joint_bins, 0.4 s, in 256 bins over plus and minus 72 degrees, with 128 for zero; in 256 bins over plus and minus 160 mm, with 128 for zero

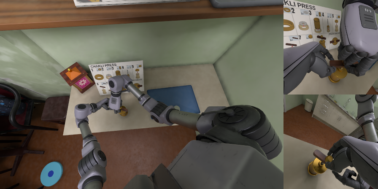R joints 25 -6 68 -152 112 64, 444 -46 174, 0 0 -100, -57 82 0, 20, tips 16 30 124, 22 65 125, 5 64 124, -11 40 61, -27 38 55. L joints 35 -4 34 -133 81 136, 487 -19 149, -62 -36 -70, -61 78 14, 6, tips 16 -32 124, 22 -62 125, 5 -45 63, -12 -43 56, -28 -40 51. Torso joints 626. Base. Camera 201 -38 913, 26 -25 -93, -68 -73 0

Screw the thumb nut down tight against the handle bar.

111 132 152 139 103 176 13 128 128 128 128 127 128 128 128 128 128 128 126 128 129 126 128 128 128 128 128 128 0 127 128 129 128 128 128 128 128 128 128 128 128 128 128 128 128 128 128 128
